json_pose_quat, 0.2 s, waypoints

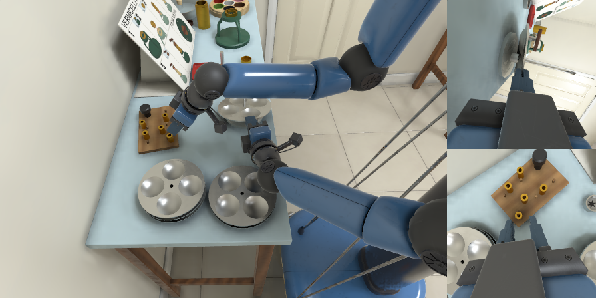R 582 -234 904, 53 -22 -82, -37 -93 2, 33. L 374 -259 878, 17 -96 -21, 3 -21 98, 2. Base. Camera 414 275 1442, 5 -61 -79, -100 0 -6
{"right": {"position": [0.582, -0.234, 0.904], "rotation": [0.065, 0.937, -0.174, 0.294], "gripper": 0.033}, "left": {"position": [0.374, -0.259, 0.878], "rotation": [0.624, 0.776, 0.067, 0.057], "gripper": 0.002}, "base": [0.000, 0.000, 0.000]}

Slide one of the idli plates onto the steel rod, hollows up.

{"right": {"position": [0.589, -0.233, 0.894], "rotation": [0.056, 0.934, -0.164, 0.311]}, "left": {"position": [0.374, -0.260, 0.877], "gripper": 0.042}}
